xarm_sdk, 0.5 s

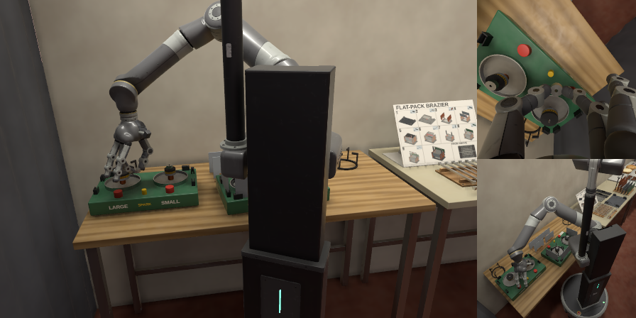R 54 597 179, -1 -1 -100, -94 34 1, 18, tips 0 -22 175, 30 100 175, 0 19 178, -30 99 175. Base. Camera -921 -193 656, 87 35 -36, 36 -93 -3
arm.set_servo_cartesian([54.0, 597.5, 178.6, 179.7, -0.4, -110.2])
arm.set_gripper_position(103)
arm.move_thumb(0.0, -22.2, 175.3)
arm.move_index(30.3, 99.9, 174.6)
arm.move_middle(0.0, 19.4, 177.6)
arm.move_ring(-30.3, 99.5, 174.8)
base.move(0.0, 0.0, 0.0)

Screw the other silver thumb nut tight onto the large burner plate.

arm.set_servo_cartesian([93.2, 677.5, 188.0, 179.9, -0.2, -90.3])
arm.set_gripper_position(21)
arm.move_thumb(0.0, -10.8, 171.5)
arm.move_index(30.3, 99.6, 174.7)
arm.move_middle(0.0, 3.7, 171.2)
arm.move_ring(-30.3, 99.2, 175.0)
